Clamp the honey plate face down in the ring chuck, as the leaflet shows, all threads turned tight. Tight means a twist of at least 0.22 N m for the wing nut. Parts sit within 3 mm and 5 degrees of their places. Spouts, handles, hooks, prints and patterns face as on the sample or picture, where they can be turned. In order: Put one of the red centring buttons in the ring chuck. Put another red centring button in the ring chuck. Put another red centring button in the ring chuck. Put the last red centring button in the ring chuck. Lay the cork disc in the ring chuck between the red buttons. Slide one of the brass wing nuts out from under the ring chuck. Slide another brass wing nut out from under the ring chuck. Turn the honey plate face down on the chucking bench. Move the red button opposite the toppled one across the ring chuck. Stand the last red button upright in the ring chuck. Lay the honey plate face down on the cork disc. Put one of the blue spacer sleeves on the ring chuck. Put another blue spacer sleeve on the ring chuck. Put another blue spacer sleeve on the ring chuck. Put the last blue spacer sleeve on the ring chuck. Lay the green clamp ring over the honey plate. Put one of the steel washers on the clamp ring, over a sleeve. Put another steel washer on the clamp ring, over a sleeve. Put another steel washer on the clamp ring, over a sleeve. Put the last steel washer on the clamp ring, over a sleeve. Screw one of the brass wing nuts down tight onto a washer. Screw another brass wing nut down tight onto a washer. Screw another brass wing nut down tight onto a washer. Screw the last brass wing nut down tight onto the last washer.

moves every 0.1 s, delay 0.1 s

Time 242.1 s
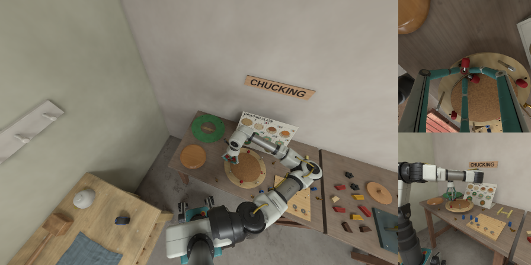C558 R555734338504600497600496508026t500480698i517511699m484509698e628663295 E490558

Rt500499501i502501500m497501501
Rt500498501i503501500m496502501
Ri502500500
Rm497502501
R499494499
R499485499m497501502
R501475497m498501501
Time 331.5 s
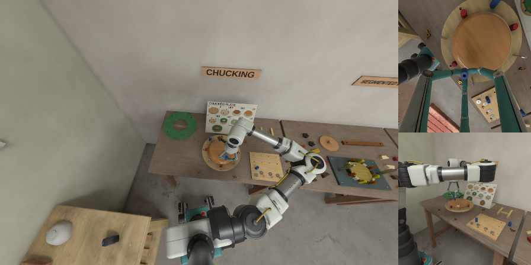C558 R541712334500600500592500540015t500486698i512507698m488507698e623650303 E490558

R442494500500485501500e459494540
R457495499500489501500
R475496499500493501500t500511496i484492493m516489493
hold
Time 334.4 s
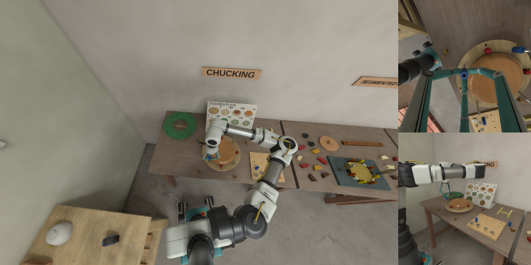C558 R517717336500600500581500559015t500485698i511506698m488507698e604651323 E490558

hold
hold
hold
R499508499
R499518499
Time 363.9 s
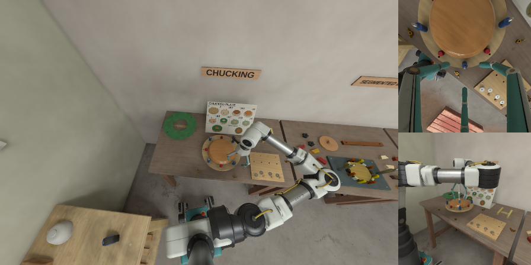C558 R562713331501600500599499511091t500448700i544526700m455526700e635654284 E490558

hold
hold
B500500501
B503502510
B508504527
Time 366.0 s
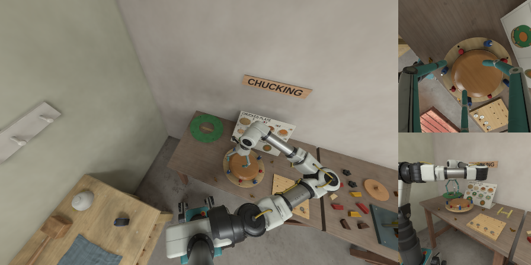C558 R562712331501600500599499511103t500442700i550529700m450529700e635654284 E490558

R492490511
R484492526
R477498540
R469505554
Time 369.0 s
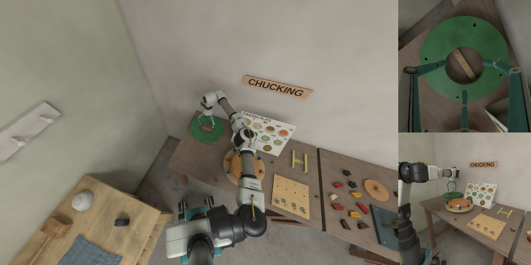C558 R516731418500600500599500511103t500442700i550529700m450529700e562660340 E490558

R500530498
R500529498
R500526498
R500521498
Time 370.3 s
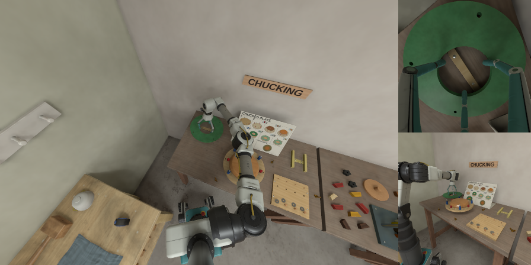C558 R516747418500600500599500511107t500439700i551530700m448529700e560668341 E490558

R499502499t500479497i523513497m478514497
Rt500477497i525514496m476515496
Rt500476497i526515496m474516496
R499501499t500474496i528517495m472517495
R499497499t500472495i530518494m470519494
R499493499t500471495i532519494m469520494
R499492498t500470495i534520493m467521493
R499492498i535521492m465523492
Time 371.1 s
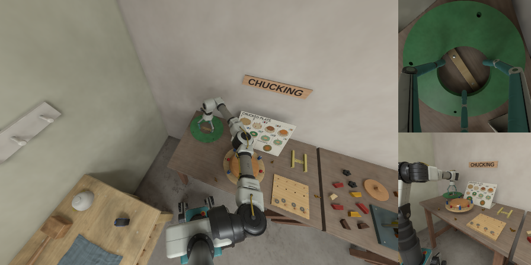C558 R516746418500600500599500511108t500438700i552529701m448529700e561667340 E490558

Ri537523491m463524491
Ri539524490m461525490
Ri540525490m459526490
Ri542526489m458527489
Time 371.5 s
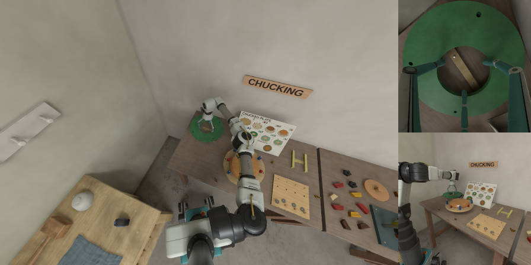C558 R516745418500600500599500511108t500438700i552529701m449529701e561667340 E490558

Ri543527488m457527488
R499494498i545527487m456528487
R499485498m455528487
R499476495
R499469486
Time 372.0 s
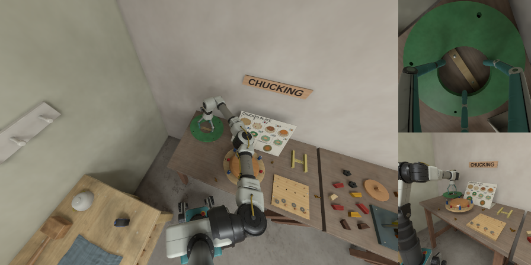C558 R516743417500600500599500511108t500439701i552530701m448530701e561666339 E490558

R499466474
R499464460
R498463449
R497462442
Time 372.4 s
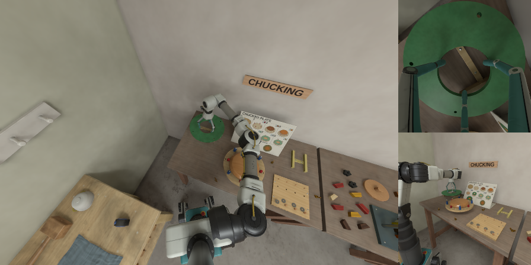C558 R516734410500600501599500511108t500439701i552530701m448530701e569663338 E490558

R498463439
R500463438
R505465437
R512468437
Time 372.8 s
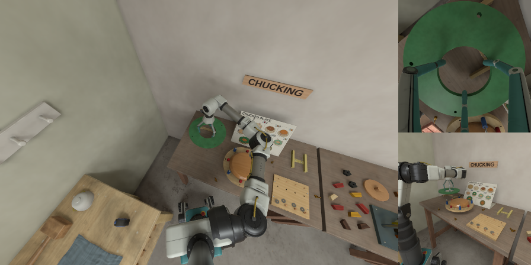C558 R516723392500600501599500511108t500439701i552530701m448530701e582660335 E490558

R521474439
R531480442
R539486446
R547491450
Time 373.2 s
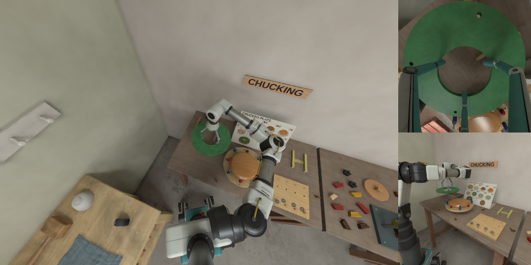C558 R523715373500600501599500511108t500439701i552530701m448530701e596658328 E490558

R551495453
R554498455
R554498456
R554499457i546526487
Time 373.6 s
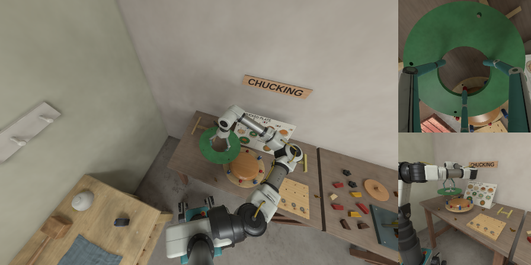C558 R538714359500600501599500511108t500439701i552530701m448530701e612658316 E490558

R554499457
R554499457
R555499457
R555499457
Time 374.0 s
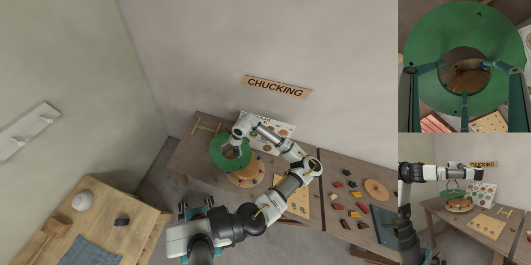C558 R556715346500600501599500511108t500439701i552530701m449530701e626657299 E490558

R554499458
R551498460
R545500464
R533505472
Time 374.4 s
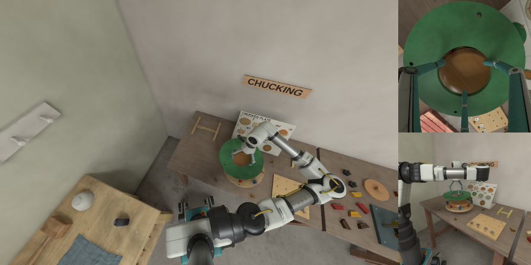C558 R573715334500600500599500511108t500439701i552530701m449530701e637654277 E490558

R521509482
R510507491
hold
hold
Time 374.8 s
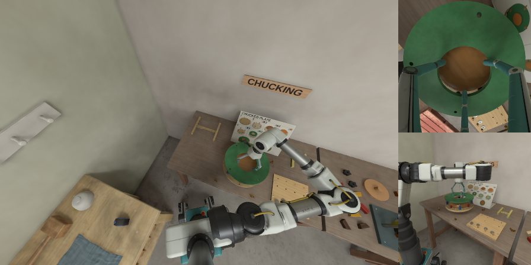C558 R580718328500600500599500511108t500439701i552530701m449530701e640652264 E490558

R499498498
hold
hold
hold
hold
hold
hold
hold
hold
hold
hold
hold
hold
hold
hold
hold
hold
Ri546525487
hold
hold
hold
hold
hold
hold
hold
hold
hold
hold
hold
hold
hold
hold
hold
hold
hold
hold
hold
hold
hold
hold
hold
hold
Rm454527487
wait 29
R499498499
R499500499
R499503499
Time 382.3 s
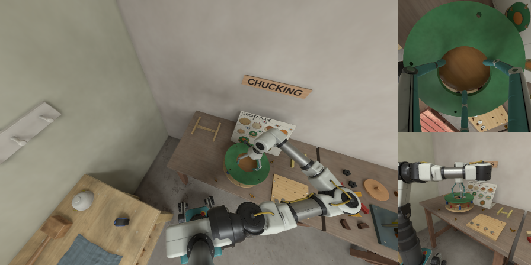C558 R580718328500600500599500511108t500439701i552530701m449530701e640652264 E490558

R499505499
R499505499
R499505499
R499505499
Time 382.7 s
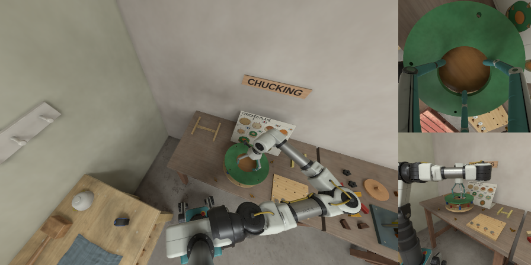C558 R580720328500600500599500511108t500439701i552530701m449530701e640652264 E490558

R499506499
R499506499
R499506498
R499505498
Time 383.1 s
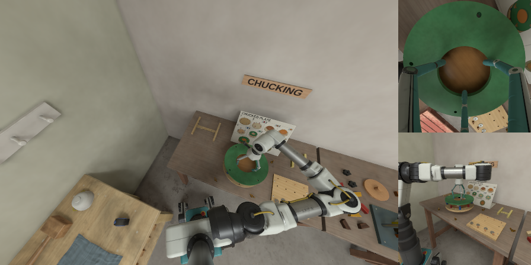C558 R580723328500600500599500511108t500439701i552530701m449530701e640652264 E490558

R499505498i546526487
R499505499
R499505499
R499504499
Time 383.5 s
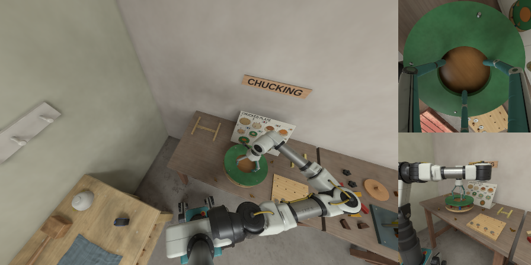C558 R580725328500600500599500511108t500439701i552530701m449530701e640652263 E490558

hold
R499500499
hold
hold
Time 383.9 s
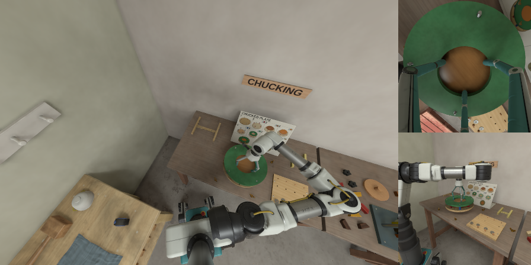C558 R580727328500600500599500511108t500439701i552530701m449530701e640652263 E490558

hold
Rt500482497i530517493m470517493
Rt500497499i506503498m493504498
Rt500501499i500500499m499500499
Ri500499499m501499499
Rt500514499i482489499m518490499
Rt500527497i466480495m535480495
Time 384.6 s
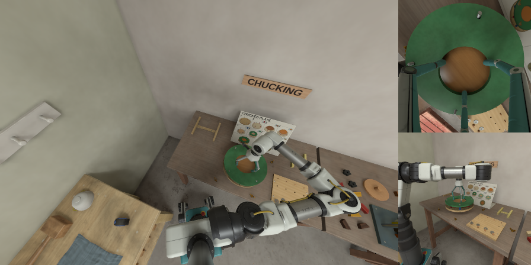C558 R580727328500600500599500511107t500440700i552530700m449529699e641652263 E490558

Rt500501500i501500500m499501500
Rt500489501i515508501m485509501
Rm478513502
hold
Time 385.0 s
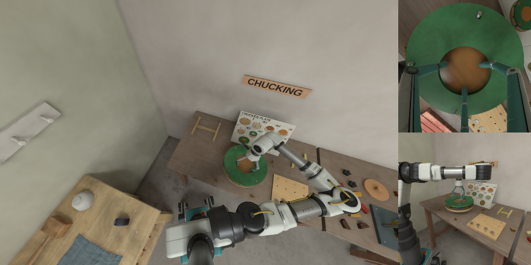C558 R580727328500600500599500511095t500445700i546526700m454527700e641652263 E490558

hold
hold
R499491498
R499482498
R498470499
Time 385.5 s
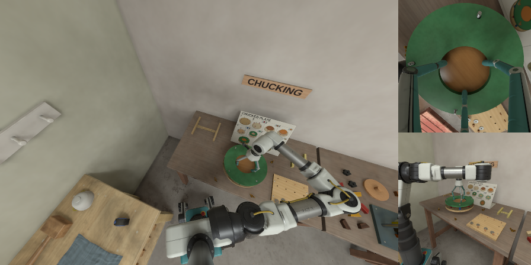C558 R580726328500600500599500511102t500443700i550528700m450529699e641652263 E490558

R498463499
R498464499
R499470499
R499481498
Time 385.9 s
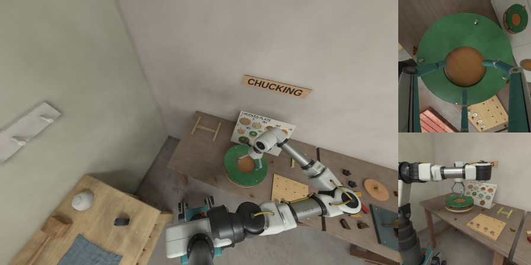C558 R580716328500600500599500511102t500443700i550528700m450529699e641652264 E490558

R499489499
hold
hold
hold
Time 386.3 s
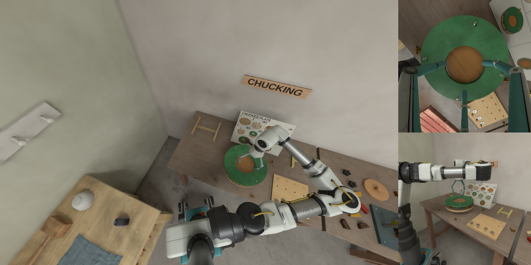C558 R580712328500600500599500511102t500443700i550528700m450529699e640652264 E490558

hold
Rt500497500i502502500m498501500
Rt500488502i510506502m490506502
Rt500475502i522513502m478513502
Rt500471500i526515500m474515500
Rt500477498i523513498m477513498
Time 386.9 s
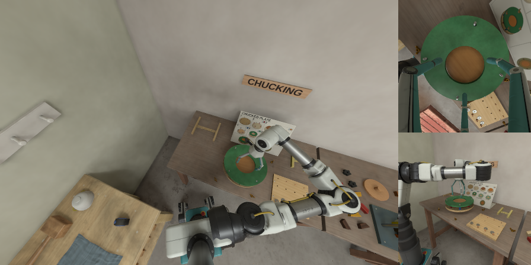C558 R580712328500600500599500511140t500423702i566538702m434538702e640652265 E490558

Rt500485498
hold
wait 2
R499497499t500506500i495497500m505497500
R499495499t500512500i490495500m510494500
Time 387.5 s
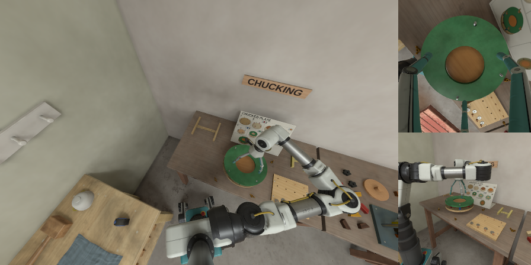C558 R580712328500600500599500511175t500403700i584548700m417548699e640652265 E490558

Rt500511500i490495500m510494500
Rt500511500i490495500m510494500
Rt500511500i491494500m510494500
Rt500511500i491494500m510494500
